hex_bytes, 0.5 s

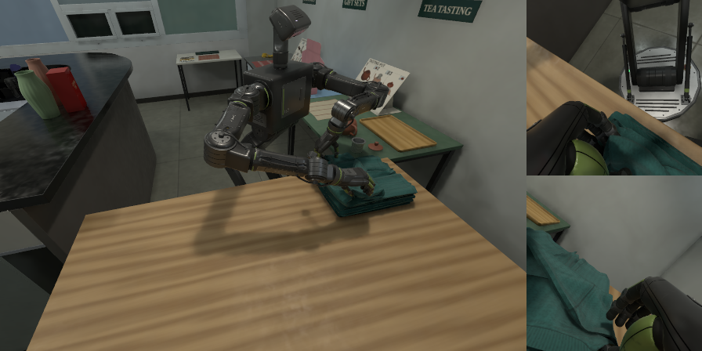R 318 568 614, 41 91 9, 89 -42 19, 28, tips 15 24 125, 21 67 125, 4 67 125, -12 68 122, -28 66 109. L 265 565 817, 44 90 2, 89 -43 -16, 32, tips 16 -23 124, 21 -70 125, 4 -70 125, -12 -68 121, -27 -73 109. Base. Camera 1488, -2 63 78, 100 3 0

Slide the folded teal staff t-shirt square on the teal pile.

7FE7A57FA800800800E7180785A80180079C80180078E80180079B8017FE7988018017B07FA800800800D3B7F87B68017FF8508018008658018008648027FE861800800800800
